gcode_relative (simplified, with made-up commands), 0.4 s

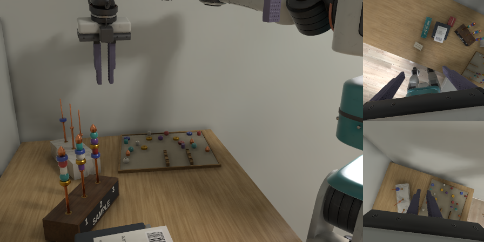R 291 -705 214, -9 -25 -96, -94 35 0, 21. L 369 -51 404, 0 0 -100, 0 -100 0, 128. Base. Camera 770 158 416, -63 -71 -32, -75 66 0

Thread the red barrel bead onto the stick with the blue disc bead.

T1 G91 G1 X-72.9 Y26.6 Z-33.8 A0.0 B0.1 C-16.1 S20.6
